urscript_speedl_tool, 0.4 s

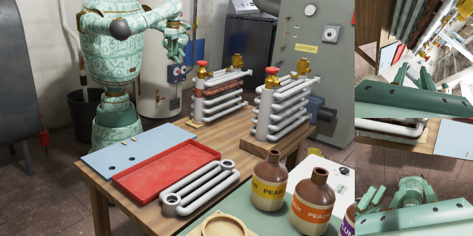R -18 306 1440, -1 100 0, -40 0 -92, 42. L 24 363 1566, 33 27 -91, 47 -88 -10, 34. Base. Camera 631, 1 42 91, 100 -2 0

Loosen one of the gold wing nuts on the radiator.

speedl(in_tool([0.059, -0.038, -0.024, 0.00, 0.01, 1.85]), a=5) # right
rq_move(157) # right
speedl(in_tool([-0.092, -0.128, -0.011, -0.60, -0.11, 0.87]), a=5) # left
rq_move(176) # left
set_base([0.000, 0.000, 0.000])
